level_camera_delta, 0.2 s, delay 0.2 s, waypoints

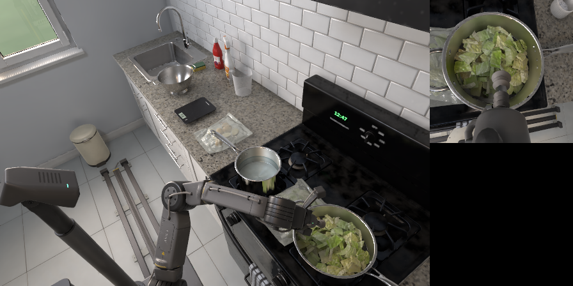R 211 791 415, 67 72 17, 56 -35 -75, 40. Base. Camera 1927, -10 70 71, 99 14 0

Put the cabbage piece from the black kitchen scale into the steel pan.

done
